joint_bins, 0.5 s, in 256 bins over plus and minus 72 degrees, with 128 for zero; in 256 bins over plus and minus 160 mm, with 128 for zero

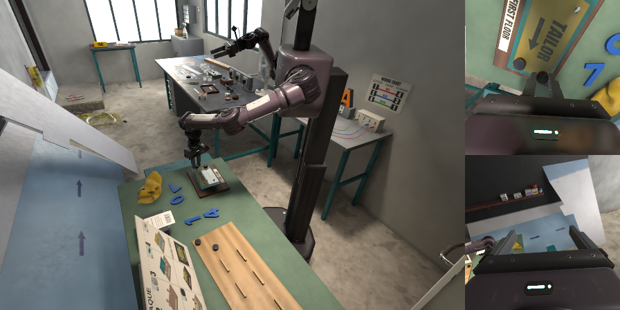R joints -12 59 61 145 -73 -9 -73, 452 -314 587, 93 23 -29, 23 -97 -2, 110. L joints 62 6 -84 47 -72 -21 83, 536 44 82, 0 0 -100, 68 73 0, 24. Torso joints 888. Base. Camera 334 1091 878, 0 -82 -57, -100 -2 2

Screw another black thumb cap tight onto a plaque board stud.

128 128 128 128 128 128 127 255 128 127 128 127 128 128 128 34 128 128 128 128
